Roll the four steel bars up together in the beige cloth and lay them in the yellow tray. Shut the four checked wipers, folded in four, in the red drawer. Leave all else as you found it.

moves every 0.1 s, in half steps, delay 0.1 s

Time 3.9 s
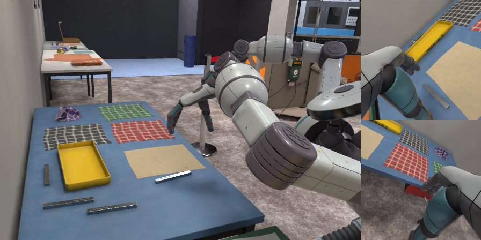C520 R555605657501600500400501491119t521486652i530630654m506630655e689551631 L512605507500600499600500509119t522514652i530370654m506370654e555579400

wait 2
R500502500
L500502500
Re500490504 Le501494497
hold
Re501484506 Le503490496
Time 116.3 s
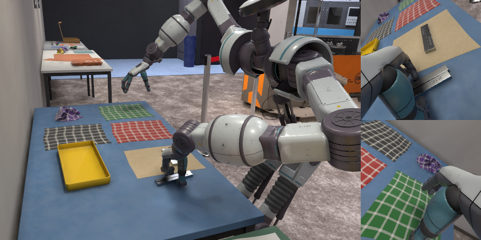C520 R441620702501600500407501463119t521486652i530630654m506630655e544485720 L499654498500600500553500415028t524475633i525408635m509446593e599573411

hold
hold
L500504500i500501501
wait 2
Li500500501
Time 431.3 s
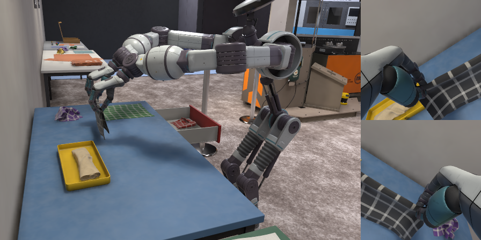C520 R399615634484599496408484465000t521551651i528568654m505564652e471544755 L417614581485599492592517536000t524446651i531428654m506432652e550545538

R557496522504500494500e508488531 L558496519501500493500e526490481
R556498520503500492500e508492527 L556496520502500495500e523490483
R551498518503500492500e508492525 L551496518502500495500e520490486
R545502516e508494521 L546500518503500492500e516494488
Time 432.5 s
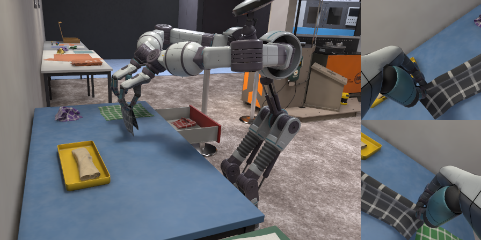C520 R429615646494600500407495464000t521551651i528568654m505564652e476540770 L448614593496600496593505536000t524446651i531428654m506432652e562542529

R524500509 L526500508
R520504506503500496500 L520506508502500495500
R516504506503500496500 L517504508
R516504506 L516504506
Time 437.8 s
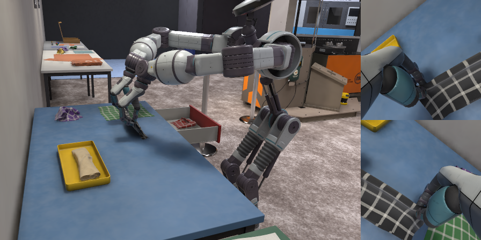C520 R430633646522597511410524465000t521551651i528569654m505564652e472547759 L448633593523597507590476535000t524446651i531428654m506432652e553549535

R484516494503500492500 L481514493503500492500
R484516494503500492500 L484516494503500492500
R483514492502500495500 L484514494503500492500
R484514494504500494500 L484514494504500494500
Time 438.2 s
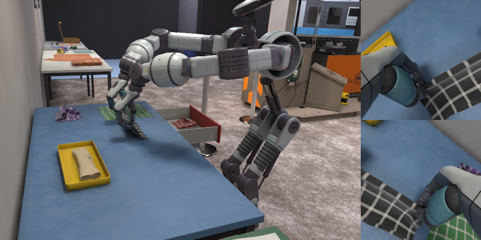C520 R426637645528595513411531465000t521551651i528569654m505564652e471549754 L445636592529595509589469535000t524446651i531428654m506432652e549551538

R484514494503500492500 L484514494504500494500
R484514494503500492500 L486514493503500492500
R485512496503500492500 L485514496503500492500
R485512496503500492500e496502478 L485514496503500492500e480502518
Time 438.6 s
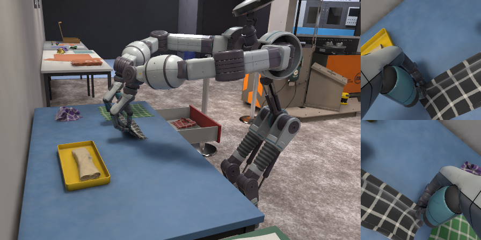C520 R423640644533593515413536466000t521551651i528569654m505564652e470551749 L442639590535593512587463534000t524446651i531428654m506432652e546553541

R487512495503500492500 L487512495501500493500m500506498
R488512494503500492500 L487510495501500493500
R487512495503502492500 L487512495503500492500
R487512495502500495500 L488512494503500492500t502476489
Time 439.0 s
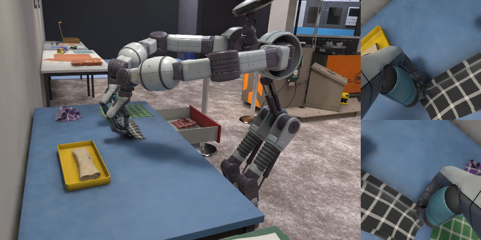C520 R421642643539590517416543467000t521551651i528569654m505564652e469553744 L439641590540591514584458533000t524446651i531428654m506433653e542555545

R487510495502500495500 L489512496502500495500
R489510496502500495500 L488510494502500495500
R489510496502500495500 L488510494502500495500
R488510494502500495500 L489510496502500495500
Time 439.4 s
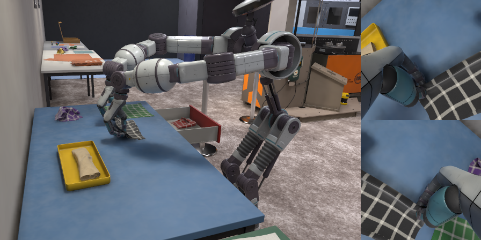C520 R418644642543588518418547468000t521551651i528569654m505564652e468555739 L437643588545588516582453532000t524446651i531428654m506433653e539557548

R488510494503500496500 L488510497502500495500
hold
hold
R501498502500500500500
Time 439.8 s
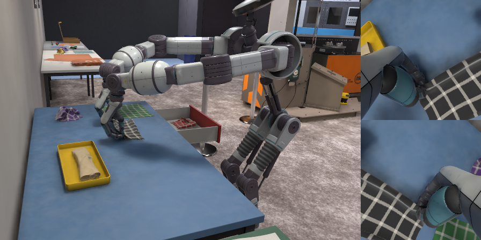C520 R417646641545587520419549469000t521551651i528569654m505564652e468556737 L435645588547587517581450531000t524446651i531428654m506433653e537558550

hold
L500502500
hold
L499504498
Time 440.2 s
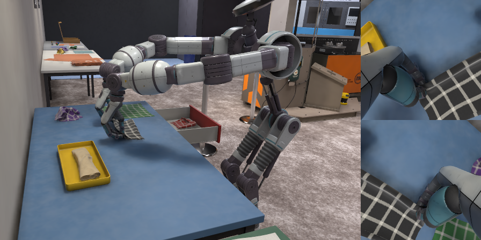C520 R417646641545587520419550469000t521551651i528569654m505564652e468556737 L435645588547587517581450531000t524446651i531428654m506433653e537559550

L497504499
hold
L500500500
hold
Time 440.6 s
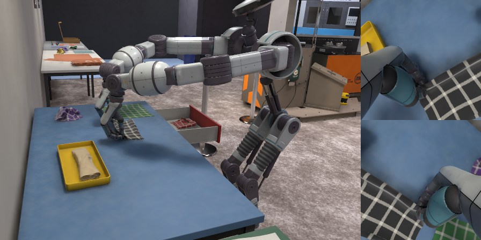C520 R417646641545587520419550469000t521551651i528569654m505564652e468556737 L435646588547587517581450531000t524446651i531428654m506433653e537559550

hold
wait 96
R500486500498500505500 L500484500496500506500
R503470501495500513500 L503470501493500514500
R505460502493500519500e504466536 L505460502493500519500
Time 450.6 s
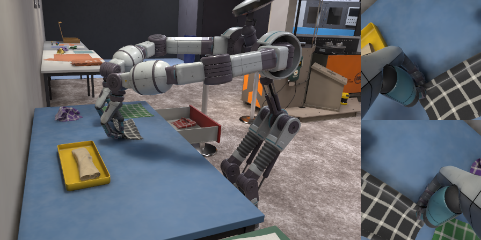C520 R416642641540590518416543467000t521551651i528569654m505564652e468554740 L435642588541590514584457533000t524446651i531428654m506433653e539557548

R506462504493500519500 L508462503495500518500
R503462501492500517500 L504464500495500518500e522470476
R504470503494500516500 L503470501494500516500
R503468501492500517500 L501466502494500516500
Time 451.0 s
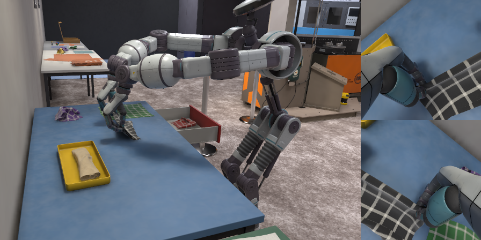C520 R417635641529595514412532466000t521551651i528569654m505564652e469549747 L435635588530595510588468534000t524446651i531428654m506433653e544551543

R503466501494500516500 L503464501494500516500
R503466501495500513500 L503464501495500513500
R503466501494500512500e505478520 L503468501497500512500
R501472502496500511500 L502472499496500511500
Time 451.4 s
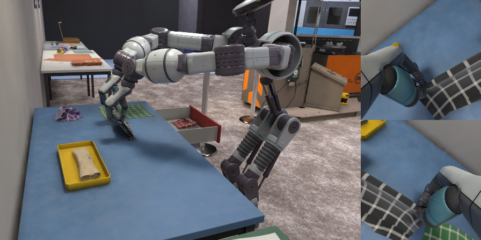C520 R417628641518598509409520464000t521551651i528569654m505564652e471545753 L435628588520598506591479535000t524446651i531428654m506433653e548547539

R500472500496500511500 L502472499496500511500
R502470499496500511500 L500468500496500511500e512478492
R501470502495500509500 L500470500496500511500
R501468502496500511500 L501470502496500511500
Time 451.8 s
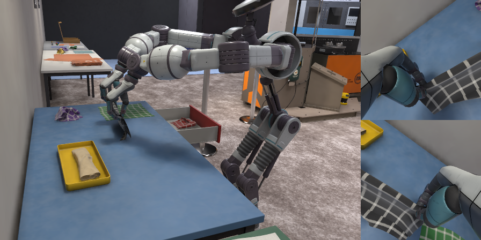C520 R417622641511599506407512464000t521551651i528569654m505564652e471542756 L435621588512599503593488536000t524446651i531428655m506433653e551543537

R501472502496500511500 L503474501495500509500
R502482499 L500482500496500506500
R500496500
hold
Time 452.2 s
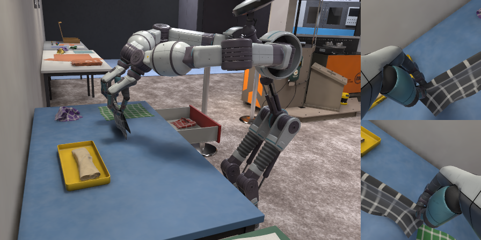C520 R417618641506600504407507464000t521551651i528569654m505564652e472540758 L435617588507600501593493536000t524446651i531428655m506433653e553542536

hold
hold
hold
L503498501
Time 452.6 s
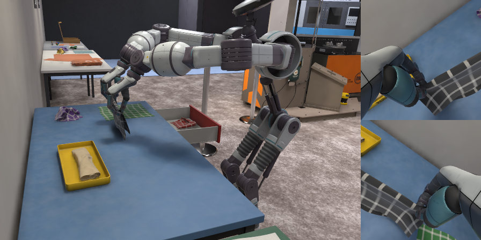C520 R417618641506600504407507464000t521551651i528569654m505564652e472540758 L435618588507600501593493536000t524446651i531428655m506433653e552542536

L503496501
hold
hold
hold
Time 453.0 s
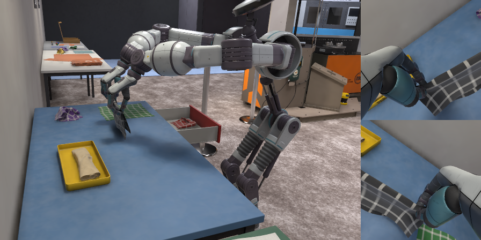C520 R417618641506600504407507464000t521551651i528569654m505564652e472540758 L435617588507600501593493536000t524446651i531428655m506433653e553542536

hold
hold
hold
hold
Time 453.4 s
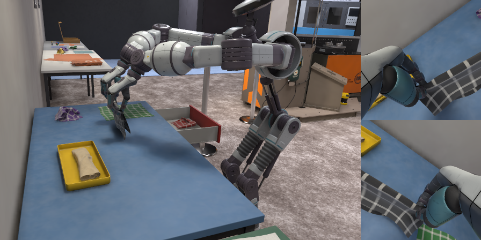C520 R417618641506600504407507464000t521551651i528569654m505564652e472541758 L435617588507600501593493536000t524446651i531428655m506433653e553542536

hold
hold
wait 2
R503488501499500503500 L503488501499500503500
R508476503498500505500 L508476503500500504500
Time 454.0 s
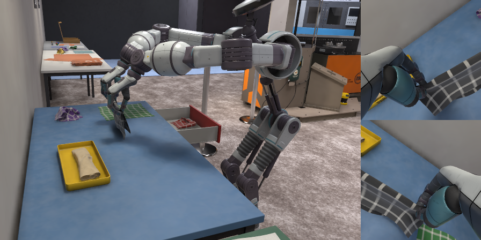C520 R417618641506600504407507464000t521551651i528569654m505564652e472540759 L435617588507600500593493536000t524446651i531428655m506433653e553542536

R513470505498500505500 L513470505500500504500
R516474506e505482511 L517474508499500503500e509480496
R526480508501500502500 L524480509
R533486513 L534488511
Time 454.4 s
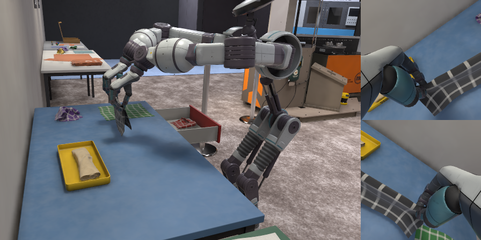C520 R420612642503600503407504464000t521551651i528569654m505564652e473537762 L438611589504600500593496536000t524446651i531428655m506433653e556538534

R538492515500500500500 L539492512500500500500
R540492514 L540490514
R540494514e508492523 L538492515
R535498514e508492516 L535498514e515488490
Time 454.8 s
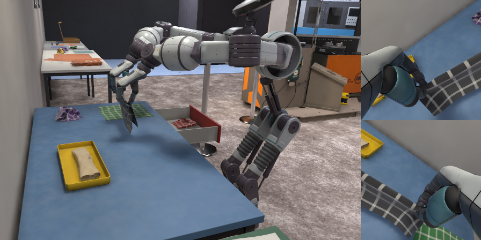C520 R428610646502600503407503464000t521551651i528569654m505564652e475536767 L446609592504600500593497536000t524446651i531428655m506433653e560538531

R532500511501500497500e507492514 L535502512e511488495
R532502511 L532500511e514498491
R532504511 L532502511501500497500e512502492
R532502511501500497500 L532502511e512502492
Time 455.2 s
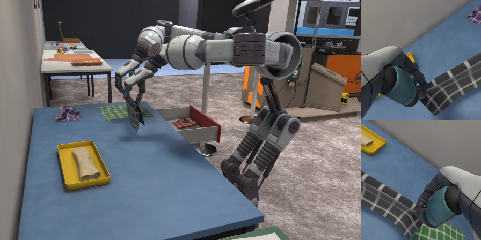C520 R435610648503600503407504464000t521551651i528569654m505564652e477535771 L454609595504600500593496536000t524446651i531428655m506433653e563537529

R532500511 L532500511501500497500e509496496
R532504511 L532504511
R522506509501500497500 L521506508500500496500
R513510505502500495500 L512510503502500495500
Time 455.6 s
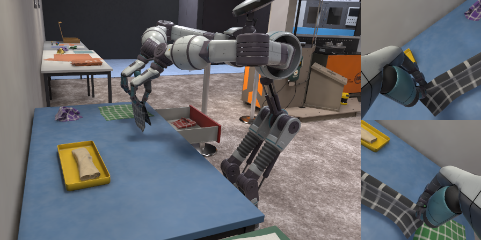C520 R442611651504600503407505464000t521551651i528569654m505564652e478536773 L461610598505600500593495536000t524446651i531428655m506433653e565537528

R503514501504500494500 L503514501502500495500
R495514498502500495500 L496514500502500495500
R489512496502500495500 L490514498502500495500
R487512495 L487512495
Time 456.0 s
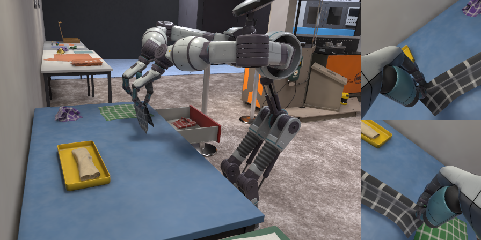C520 R442614651508600505407509464000t521551651i528569654m505564652e477537772 L461613598509600502593491536000t524446651i531428655m506433653e564538528

R486512493 L486512493
R484512494499500498500 L486512493501500497500
R484510494501500497500 L484512494
R484510494 L484510494
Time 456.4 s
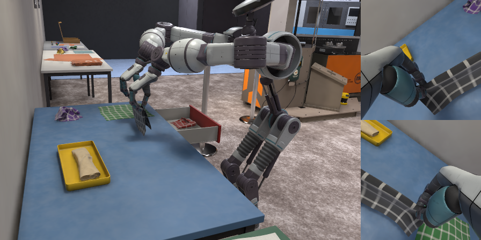C520 R439616650510599505407511464000t521551651i528569654m505564652e476538770 L458615597511599503593489536000t524446651i531428655m506433653e562539529

R486512493 L484510494500500500500
R484512494 L484510494e490500507
R484508494499500498500 L484510494502500499500
R484506494 L484508494
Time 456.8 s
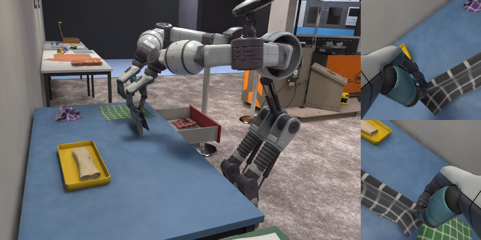C520 R436619648511599506408512464000t521551651i528569654m505564652e475539768 L454618595512599503593488536000t524446651i531428655m506433653e561540530

R483508492 L484508494499500498500
R481508493e496496486 L481506493
R482506495502500499500e496496486 L481508493
R482504495e496500486 L483508492
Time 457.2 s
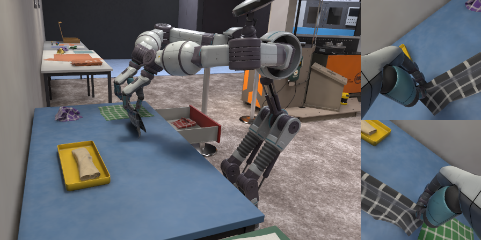C520 R432620647511599506408513464000t521551651i528569654m505564652e474539765 L451619594513599503592487536000t524446651i531428655m506433653e558541532

R483508492 L484506494502500499500
R484508494 L484506494
R492506497
hold
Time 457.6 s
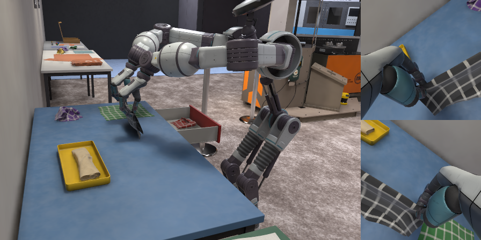C520 R429622646512599507408514464000t521551651i528569654m505564652e473540763 L447621592514599504592486536000t524446651i531428655m506433653e557542533

R500498500 L500500500
hold
R500500500
L500500500
